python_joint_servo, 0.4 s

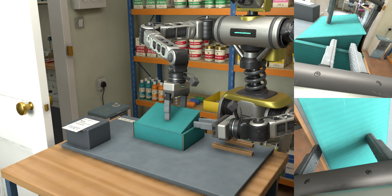R joints 91 22 -101 92 -96 76 -27, 473 -50 963, 12 2 -99, 98 15 12, 93. L joints 25 35 -40 85 -49 52 -94, 462 53 951, 17 -98 -6, -99 -17 -1, 26. Torso joints 472. Base. Camera 1377 749 1390, -66 -69 -29, -71 70 -4
right.servo_j([1.582, 0.376, -1.767, 1.602, -1.672, 1.322, -0.471])
right.gripper.move(0.093)
left.servo_j([0.432, 0.607, -0.699, 1.476, -0.854, 0.904, -1.633])
left.gripper.move(0.026)
torso.move(0.472)
base.move(0.000, 0.000, 0.000)

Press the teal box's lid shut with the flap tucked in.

right.servo_j([1.569, 0.376, -1.775, 1.598, -1.668, 1.322, -0.475])
right.gripper.move(0.092)
left.servo_j([0.433, 0.607, -0.701, 1.475, -0.858, 0.902, -1.631])
